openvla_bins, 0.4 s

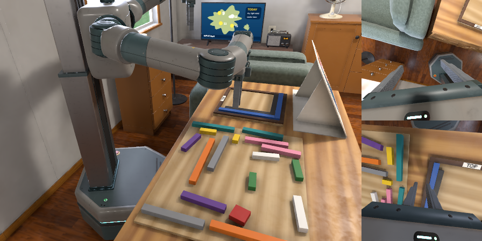R 237 -71 1113, 0 92 39, 36 -36 86, 29. L 54 -544 1503, 3 86 51, 7 51 -86, 128. Base. Camera 595, -3 -86 -51

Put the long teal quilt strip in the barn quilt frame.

75 150 97 146 127 121 58 128 128 128 128 128 128 255 128 128 128
